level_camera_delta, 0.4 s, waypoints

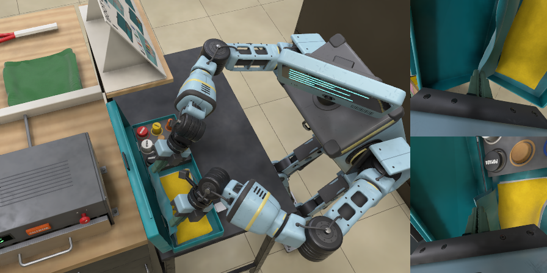R -106 1145 640, -51 83 -22, 77 56 31, 2. L -39 1144 459, -52 83 -21, 77 56 30, 2. Base. Camera 1278, 4 83 56, 100 -5 0

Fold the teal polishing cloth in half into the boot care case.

R507505503502502501501 L506506502500500500501 B500500500
